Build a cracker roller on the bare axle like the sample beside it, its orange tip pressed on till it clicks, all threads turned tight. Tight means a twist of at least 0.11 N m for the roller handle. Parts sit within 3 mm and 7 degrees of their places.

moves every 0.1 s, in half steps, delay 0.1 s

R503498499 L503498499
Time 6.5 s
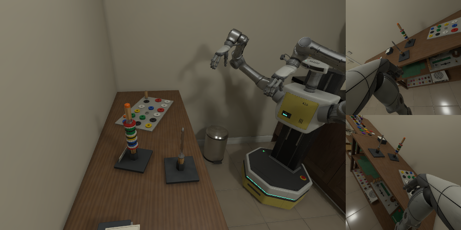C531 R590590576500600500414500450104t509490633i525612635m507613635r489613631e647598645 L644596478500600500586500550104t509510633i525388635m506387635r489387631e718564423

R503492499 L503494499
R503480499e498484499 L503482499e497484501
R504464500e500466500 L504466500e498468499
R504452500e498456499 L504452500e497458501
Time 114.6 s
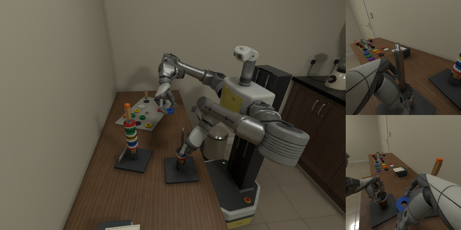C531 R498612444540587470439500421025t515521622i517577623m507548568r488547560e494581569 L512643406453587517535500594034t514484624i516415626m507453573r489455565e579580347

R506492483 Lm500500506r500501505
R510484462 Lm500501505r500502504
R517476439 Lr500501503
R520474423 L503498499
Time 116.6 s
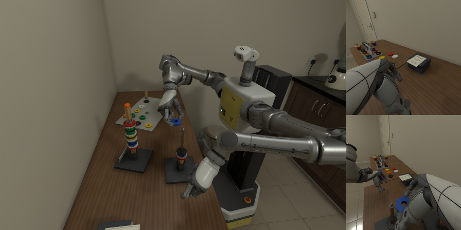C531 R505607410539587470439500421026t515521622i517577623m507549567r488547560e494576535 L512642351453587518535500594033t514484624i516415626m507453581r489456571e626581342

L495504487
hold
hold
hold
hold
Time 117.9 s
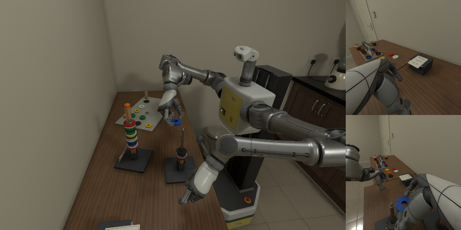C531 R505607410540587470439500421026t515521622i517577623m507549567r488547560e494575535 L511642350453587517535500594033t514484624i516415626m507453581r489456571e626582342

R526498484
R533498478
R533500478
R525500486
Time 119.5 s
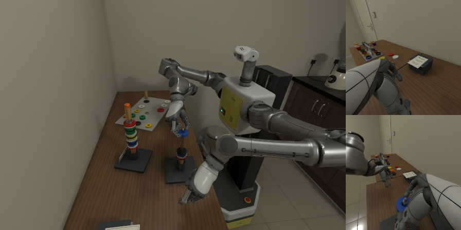C531 R513624404539587470439500421026t515521622i517577623m507549567r488547560e492583529 L511642350453587517535500594033t514484624i516415626m507453581r489456571e626582342

R501578503
R503572504
R504558502
R504538502
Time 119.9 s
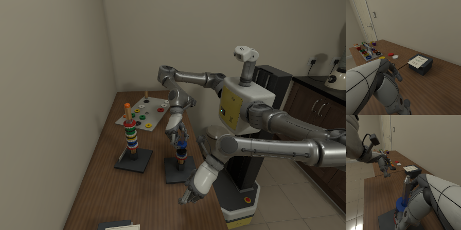C531 R513638404539587470439500421026t515521622i517577623m507549567r488547560e490595528 L511642350453587517535500594033t514484624i516415626m507453581r489456571e626582342

R501520503t501505499i501495499
R501506503t500502500i500498500
Rt500499500i500501500
hold
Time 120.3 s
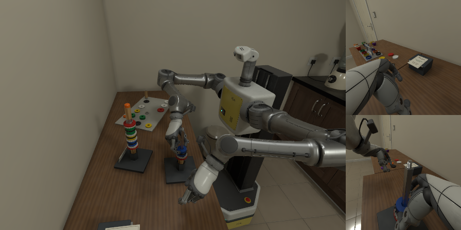C531 R513642404540587470439500421028t515520622i517579624m507549567r488547560e489598528 L511642350453587517535500594033t514484624i516415626m507453581r489456571e626582342

R501498503t500499500i500501500
Rt500499500
Rt499497501i499503499
Rt499496502i499503499
Rt499496503
Ri500501501m500500501
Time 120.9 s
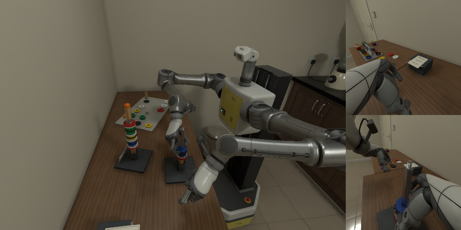C531 R513642404540587470439500421033t514516624i516582623m507549567r488547560e489597528 L511642350453587517535500594033t514484624i516415626m507453581r489456571e626582342

Rt500501499i500502501m500499506r500498505
Ri500501501m500498508r501497507
Ri500501501m500498508r501497507
Rt500501499m500500506r500499506
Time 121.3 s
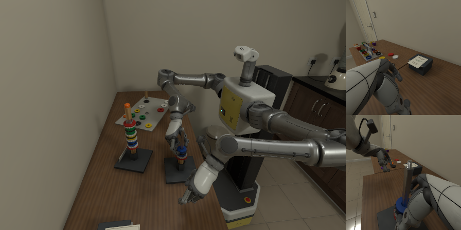C531 R513642404540587470439500421032t514517624i516583624m507547574r489544566e489598528 L511642350453587517535500594033t514484624i516415626m507453581r489456571e626582342

R500498504t500499501i500502502m500500505r500500504
R489496513
R477492524r500500501e497488523
R461488543e496482545
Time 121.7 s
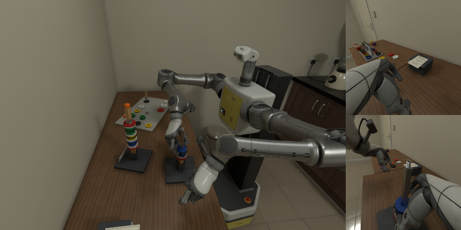C531 R511642406540587470439500421034t514516624i516585626m507547580r489543571e489597531 L511642350453587517535500594033t514484624i516415626m507453581r489456571e626582342

R450490565
R447494585500504500500
R450498598500508500500
R458502604500510500500e504498600
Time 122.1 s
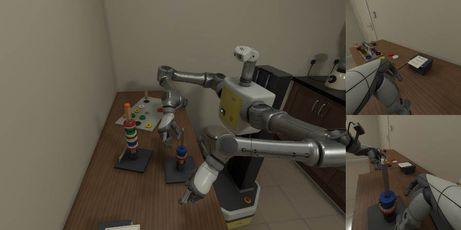C531 R501640420539587468437499422034t514516624i516585626m507547580r489543571e488595549 L511642350453587517535500594033t514484624i516415626m507453581r489456571e626582342

R466504606500510500500
R471506608503510499500
R477508611503510499500
R480510613500510500500e531498604
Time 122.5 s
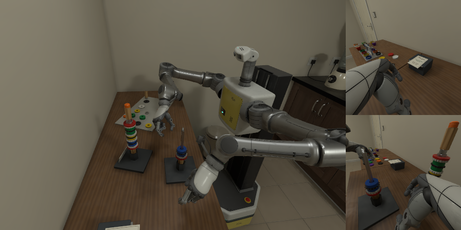C531 R493642445536587465431500428034t514516624i516585626m507547580r489543571e492596571 L511642350453587517535500594033t514484624i516415626m507453581r489456571e626582342

R483512612500510500500
R485512613501510498500
R487512612501508498500
R489514613502508501500
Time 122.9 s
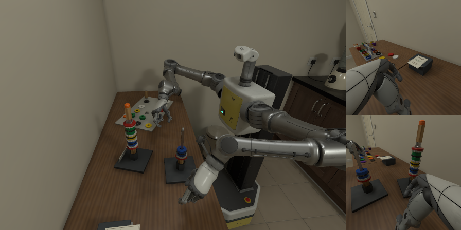C531 R489644466534586462426499433034t514516624i516585626m507547580r489543571e501596594 L511642350453587517535500594033t514484624i516415626m507453581r489456571e626582342

R491514614502510501500
R492514612501510498500e572482589
R494514613501510498500
R494516613500510500500
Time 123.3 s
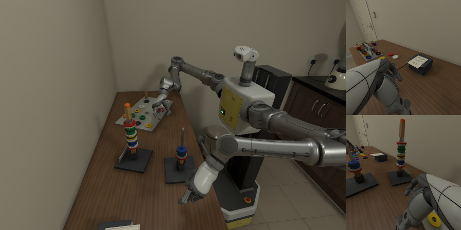C531 R487647489531586460421500438034t514516624i516585626m507547580r489543571e517593614 L511642350453587517535500594033t514484624i516415626m507453581r489456571e626582342

R494516611502508501500
R494516611503508499500
R494516611501510498500
R496518612501510498500
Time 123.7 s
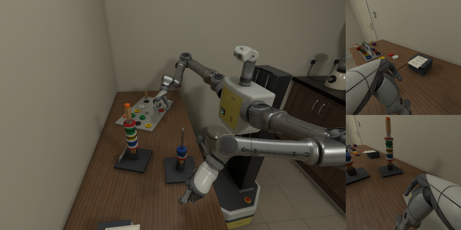C531 R485651513528587458417500444034t514516624i516585626m507547580r489543571e536589627 L511642350453587517535500594033t514484624i516415626m507453581r489456571e626582342

R496518612500510500500
R497518610502510501500
R497518610502510501500
R497520610503510499500
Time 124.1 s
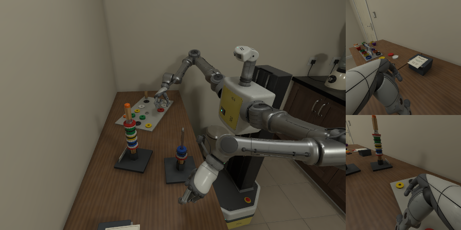C531 R484655537524587456413499451034t514516624i516585626m507547580r489543571e554585634 L511642350453587517535500594033t514484624i516415626m507453581r489456571e626582342

R497522610501510498500
R500524609501508498500
R501526607502508501500
R501528597502508501500
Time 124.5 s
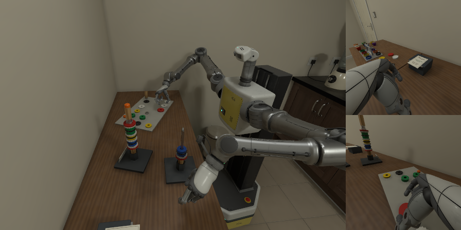C531 R483661563521586454409499458034t514516624i516585626m507547580r489543571e565582636 L511642350453587517535500594033t514484624i516415626m507453581r489456571e626582342

R503528580501508498500
R501516547
hold
hold
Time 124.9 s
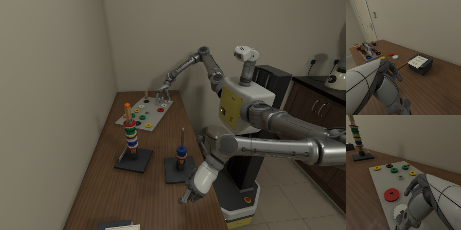C531 R483665574520586453408500462034t514516624i516585626m507547580r489543571e568581636 L511642350453587517535500594033t514484624i516415626m507453581r489456571e626582342

R503498499502500501500
hold
hold
hold
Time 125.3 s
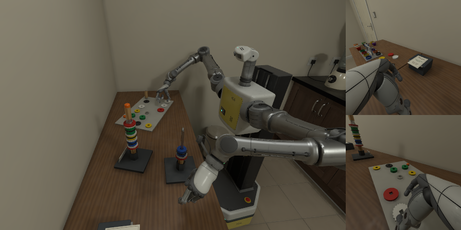C531 R483665574519587454408500462034t514516624i516585626m507547580r489543571e568581636 L511642350453587517535500594033t514484624i516415626m507453581r489456571e626582342

hold
R501500498
hold
R501498498
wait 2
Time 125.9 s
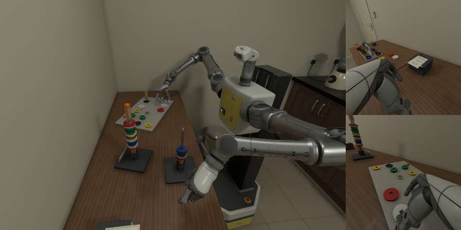C531 R483665573519587454408500462034t514516624i516585626m507547580r489543571e568581636 L511642350453587517535500594033t514484624i516415626m507453581r489456571e626582342

hold
R503510508
R504518515
R503514513
hold
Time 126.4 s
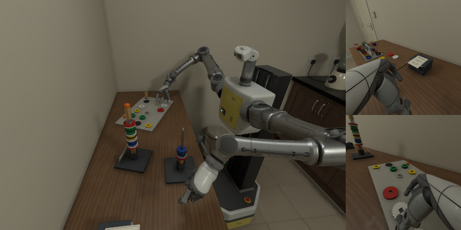C531 R484667575519587454408500462034t514516624i516585626m507547580r489543571e568581636 L511642350453587517535500594033t514484624i516415626m507453581r489456571e626582342

hold
hold
R506514492
R510528485
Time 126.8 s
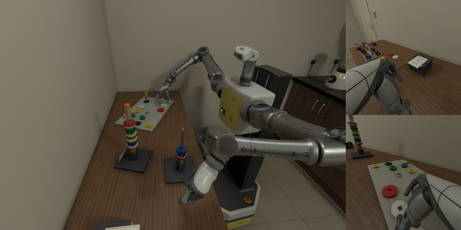C531 R484669575519587454408500461034t514516624i516585626m507547580r489543571e567582636 L511642350453587517535500594033t514484624i516415626m507453581r489456571e626582342

R509528487
R504518496
hold
hold
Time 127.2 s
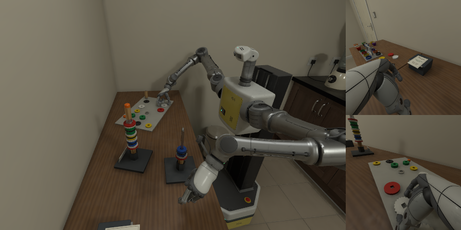C531 R485673573519587454408500462034t514516624i516585626m507547580r489543571e565583636 L511642350453587517535500594033t514484624i516415626m507453581r489456571e626582342

hold
Rt501504498i500496497
Rt501505498i500495498
Ri500495498
Rt499501501i500498500
Rt500503501i501496500m500500498r500500498
Rt500504499i501495498m500500497r500500497
Rt500505498m500500497
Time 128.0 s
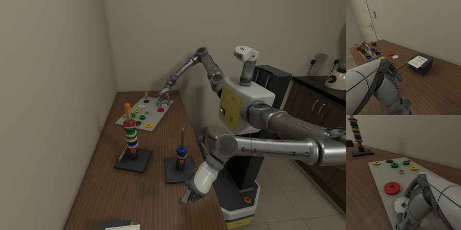C531 R485673573519587454408500462029t514520624i517581624m507547579r489543570e565583636 L511642350453587517535500594033t514484624i516415626m507453581r489456571e626582342

Rt500505498m500500497r500501498
Rt500506499i500494499r500501498
Rt500507499i500493499m500500497r500501498
Rt501508498i501492498r500501498
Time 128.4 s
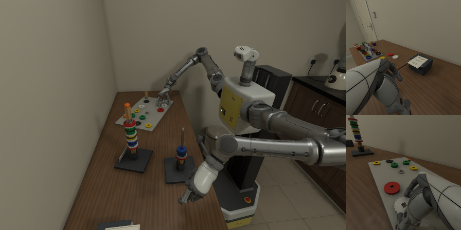C531 R485673573519587454408500461029t515520622i516582623m507547575r489544566e565583636 L511642350453587517535500594033t514484624i516415626m507453581r489456571e626582342

hold
Rt500509498i501490497m500500498r500500498
R500496500t500510498i501489497r500500498
R502490501t501511498m500501498
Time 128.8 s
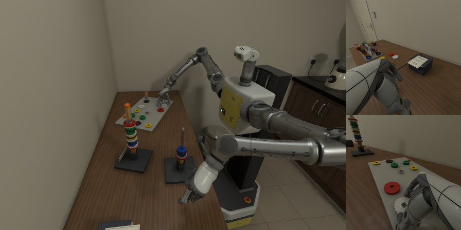C531 R485673573519587454408500462029t515519622i516581623m507547572r489545564e565583636 L511642350453587517535500594033t514484624i516415626m507453581r489456571e626582342

R502482501t501512498i502488497m500501498r500501498
R503472499t501513498i502487497m500501498
R503464499t501514497i502486496m500500498r500501498
R500466500t501515497i502485496m500500498
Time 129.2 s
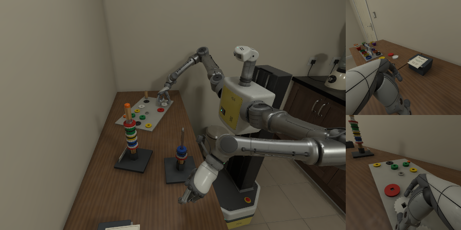C531 R485668573519587454408500462029t515520623i517581624m507548570r489546562e568581636 L511642350453587517535500594033t514484624i516415626m507453581r489456571e626582342

Rt501514497
Rt501514497r500500499
Rt501515497m500500499
Rt501515497
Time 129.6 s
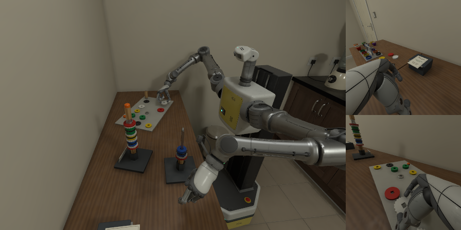C531 R484666573519587454408500462029t515520623i517581624m507548568r489546561e569581636 L511642350453587517535500594033t514484624i516415626m507453581r489456571e626582342

R503486495500498500500t501515497i502485495e505504503
R503468481t501514497
R499452457500496500500t501514497
R498446432500494500500t501515497
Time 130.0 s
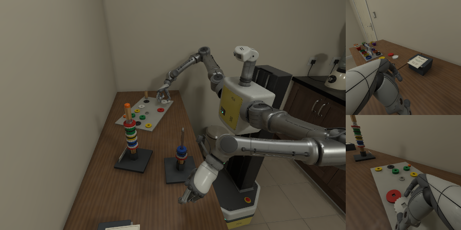C531 R484660569520587454408500460029t515520623i517581624m507548568r489546561e569581636 L511642350453587517535500594033t514484624i516415626m507453581r489456571e626582342

R496446413500494500500t501515497
R498450405499494502500t501515497
R499454402497492501500t501515497
R499456402497492501500t501515497
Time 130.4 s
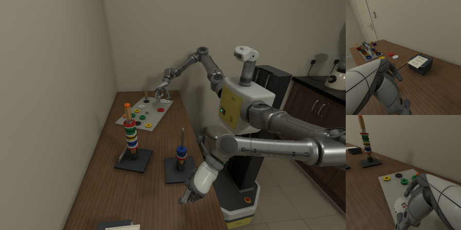C531 R484650549522587456411500455029t515520623i517581624m507548568r489546561e562582635 L511642350453587517535500594033t514484624i516415626m507453581r489456571e626582342

R499458402500494500500t501515497
R502460401500494500500t501515497
R502460401497494501500t501515497
R504462402497494501500t501515497e426504470
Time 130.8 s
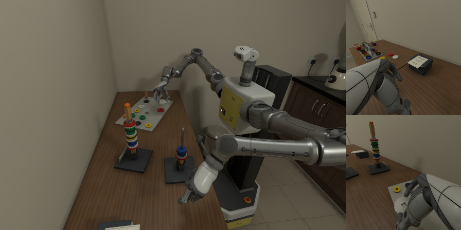C531 R483641528525587457413501451029t515520623i517581624m507548568r489546561e548584631 L511642350453587517535500594033t514484624i516415626m507453581r489456571e626582342

R506462402497492501500t501515497e421500461
R507462401498492499500t501515497e419500456
R508462402498494499500t501514497
R510462402499494502500t501514497
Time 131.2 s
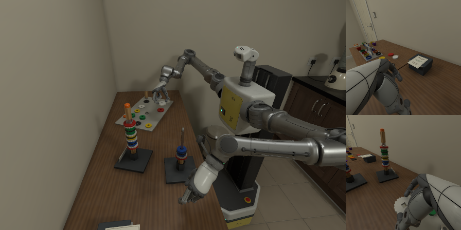C531 R484633507528587458416501446029t515520623i517581624m507548568r489546561e531584622 L511642350453587517535500594033t514484624i516415626m507453581r489456571e626582342

R513462402499492502500t501515497
R515464402500492500500t501515496
R517462402498494499500t501515496
R519462402497494501500t501515497e436486422
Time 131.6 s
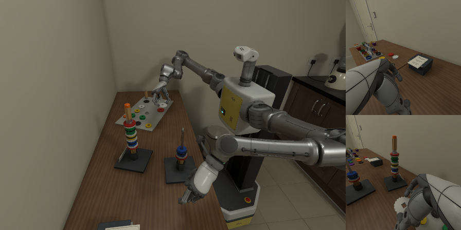C531 R487625483530587460419501441029t515520623i517581624m507548568r489546561e515584608 L511642350453587517535500594033t514484624i516415626m507453581r489456571e626582342

R523462404499494502500t501514497e441482420
R524462405499492502500t501514497e447482414
R525464403498492499500t501515497e452482412
R527464404497494501500t501515497
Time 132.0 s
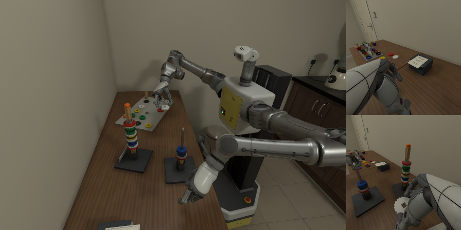C531 R492618464532587462422501437029t515520623i517581624m507548568r489546561e503579590 L511643350453587517535500594033t514484624i516415626m507453581r489456571e626582342

R528464407499494502500t501514497
R530464408499494502500t501514497
R531464406498494499500t501515497
R531466406498494499500t501515497e483476403
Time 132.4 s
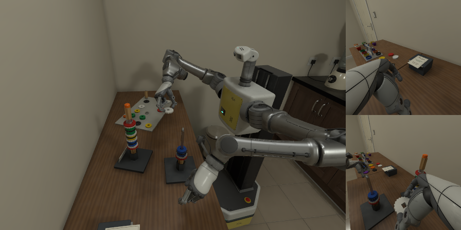C531 R498611444534587463425501434029t515520623i517581624m507548568r489546561e497575569 L511642350453587517535500594033t514484624i516415626m507453581r489456571e626582342

R529468405497492501500t501515497e490476402
R529470405499492502500t501515497
R524478410499494502500t501515497
R518488418497496501500t501514497
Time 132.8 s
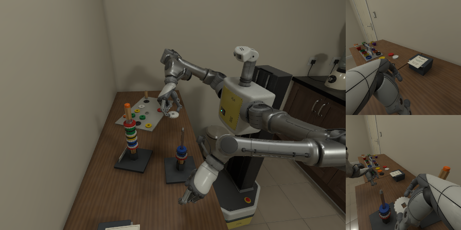C531 R504605421535587466429501429029t515520623i517581624m507548568r489546561e496570548 L511642350453587517535500594033t514484624i516415626m507453581r489456571e626582342

R514498436t501514497
R508506457497498501500t501515497
R504506478t501515497
Rt501515497
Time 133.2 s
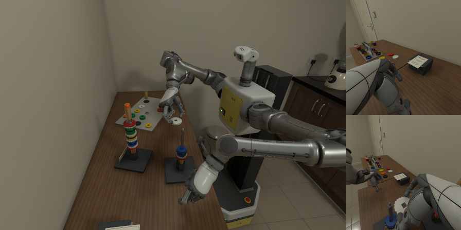C531 R505606412536587466431500428029t515520623i517581624m507548568r489546561e495571538 L511642350453587517535500594033t514484624i516415626m507453581r489456571e626582342

R502500501t501515497
Rt501515497
Rt501515497
Rt501515496
Rt501515496
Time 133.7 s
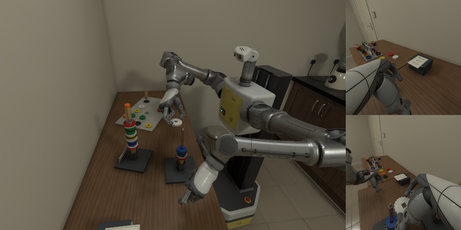C531 R505606411536587465430500428029t515520623i517581624m507548568r489546561e495571537 L511642350453587517535500594033t514484624i516415626m507453581r489456571e626582342

R501496507t501515497
Rt501514497
R502498505t501514497
Rt501515497
Rt501515497
R504498500t501514497
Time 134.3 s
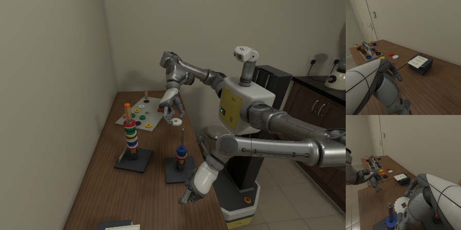C531 R505606412536587465430500428029t515520623i517581624m507548568r489546561e495571538 L511642350453587517535500594033t514484624i516415626m507453581r489456571e626582342

R516498490t501514497
R526498479t501515497e507490472
R534498472t501515497
R535498470t501515497
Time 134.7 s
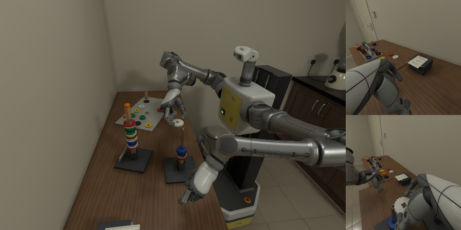C531 R510606408536587465430500428029t515520623i517581624m507548568r489546561e497570533 L511642350453587517535500594033t514484624i516415626m507453581r489456571e626582342

R526500479t501515497
R513502491t501515497
R504504500t501515497
R503506504t501515497
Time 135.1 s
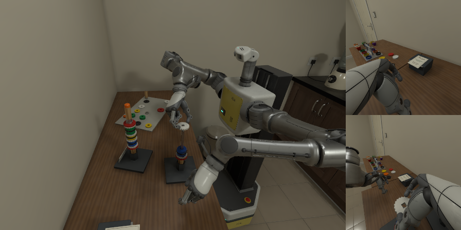C531 R513607404536587465430500428029t515520623i517581624m507548568r489546561e497570530 L511642350453587517535500594033t514484624i516415626m507453581r489456571e626582342

R503512504t501515497
R501516503t501515496
R501518503t501515496
R501520503t501514497
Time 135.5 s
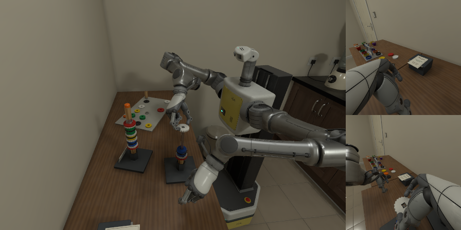C531 R513610405536587465430500428029t515520623i517581624m507548568r489546561e496572530 L511642350453587517535500594033t514484624i516415626m507453581r489456571e626582342

R503524504t501514497
R504532502t501514497
R504546502t501515497
R501562503e487538494
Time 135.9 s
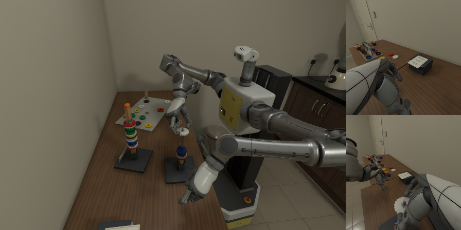C531 R513616404536587465430500428029t515520623i517581624m507548568r489546561e494577529 L511642350453587517535500594033t514484624i516415626m507453581r489456571e626582342

R501570503
R501570503
R503562504
R503552504
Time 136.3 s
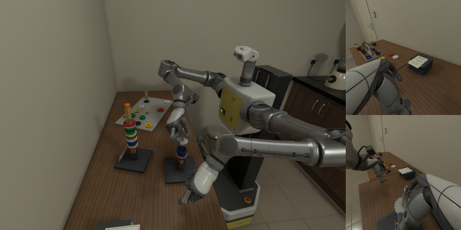C531 R513631404536587465430500428029t515520623i517581624m507548568r489546561e491587528 L511642350453587517535500594033t514484624i516415626m507453581r489456571e626582342

R503534504
R501518503t501511498i501489497
R501506503t500504499i500496499
Rt500500501i500501500
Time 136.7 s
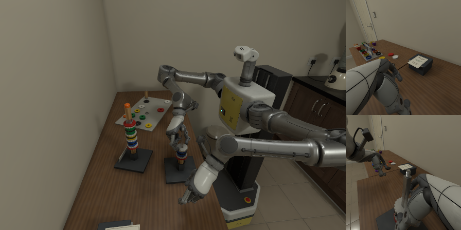C531 R513638405536587465430500428029t515520623i516581624m507548568r489546561e491591528 L511642350453587517535500594033t514484624i516415626m507453581r489456571e626582342

Rt500499501
Rt500498502i500501500
Ri500502501
R502500501t499497503i500503502
Ri500504503
Ri500502502
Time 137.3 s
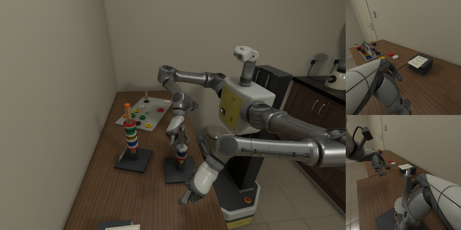C531 R513638404536587465430500428034t514516626i516584625m507548568r489546561e491591528 L511642350453587517535500594033t514484624i516415626m507453581r489456571e626582342

hold
Ri500499499
hold
L499496506t500498499i500502498
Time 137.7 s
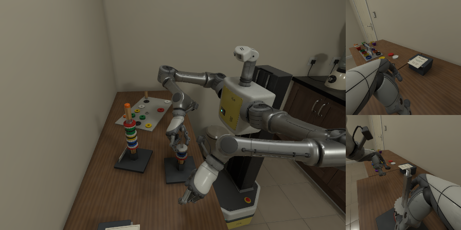C531 R513638404536587465430500428035t514516627i516585626m507548568r489546561e491591528 L511642350453587517535500594033t514484624i516415626m507453581r489456571e626582342

L488488521t501497499i501502499
R500498504i500501502m500499503r500499503 L474476539t500496501i501504500m500500499r500500499
R491494513t500500499i500501501m500499506r500499506 L458466562500498500500t500500501i500501499m499500500r500501500
R479490525m500500506r500499506 L447458576t500498499i500502499r500500501e411492496
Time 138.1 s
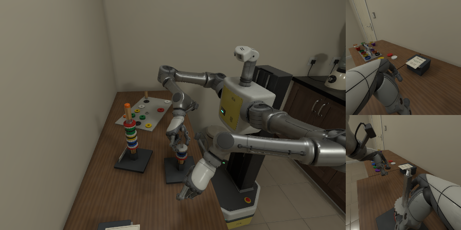C531 R512638405536587465430500428035t514516627i516586627m507547571r489545564e490591529 L505638357453587517534500594029t514481624i517418625m507453580r489457571e618582341

R462486541m500500507r500499506e498482541 L442454585t500497500i501503499m500500499r500500499
R450482556m500500506r500499505 L443454588500498500500t501490497i502510497m501500497r500500497
R441478565m500500505r500499504 L450458589t500500499i500500499m501500500r500500501
R434476570 L451458590500498500500i499497500m500500501r500500502
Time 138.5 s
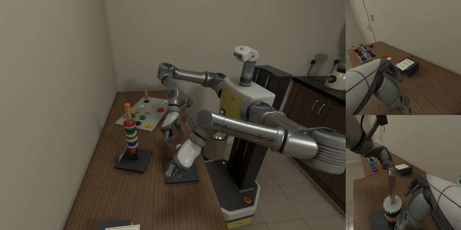C531 R502635416536587465430500428035t514516626i516586627m507547579r489544571e490588541 L493629375453587517533500594020t516475622i518425622m507453578r489457570e597579342

R432476574 L452462592r500500502e396480529
R432474576 L455464596
R434474575 L460468599500498500500
R434474575e514480563 L466474601
